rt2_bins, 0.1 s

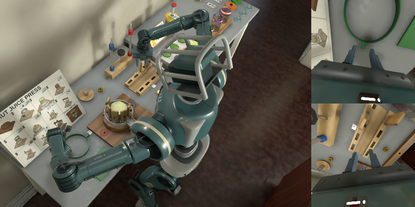R 446 -259 172, 0 0 -100, -77 -64 0, 34. L 428 384 49, 1 0 -100, -100 0 -1, 39. Base. Camera -175 659 1395, 26 -50 -82, -80 -59 11

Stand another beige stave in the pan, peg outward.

0 134 116 125 128 128 96 176 128 128 128 128 128 128 164 128 128 128
